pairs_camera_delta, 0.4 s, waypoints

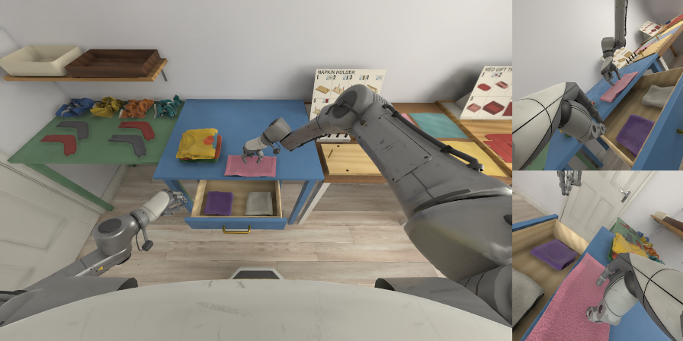R -22 -46 865, -4 58 81, -100 -6 0, 29, tips 14 20 134, 16 82 136, 7 48 80, -11 43 71. L -292 133 678, 22 21 95, -45 89 -9, 0, tips 17 -41 134, 18 -61 135, 6 -47 80, -11 -44 71. Base. Head 0 54. Camera 1500, 0 -58 -81

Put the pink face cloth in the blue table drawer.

R: position x=-1 y=+1 z=+2 rotation rx=+0.1 ry=+0.1 rz=+0.1 grip=+1 thumb thumb_x=+0 thumb_y=+0 thumb_z=+0 index index_x=+0 index_y=+0 index_z=+0 middle middle_x=+0 middle_y=+0 middle_z=+0 ring ring_x=+0 ring_y=+0 ring_z=+0 | L: position x=-1 y=+0 z=+0 rotation rx=+0.0 ry=+0.0 rz=-0.1 thumb thumb_x=+1 thumb_y=-4 thumb_z=-1 index index_x=+0 index_y=+3 index_z=-1 middle middle_x=+0 middle_y=+0 middle_z=-4 ring ring_x=+0 ring_y=+0 ring_z=-4 | base forward=+0 left=+0 turn_left=+0.0
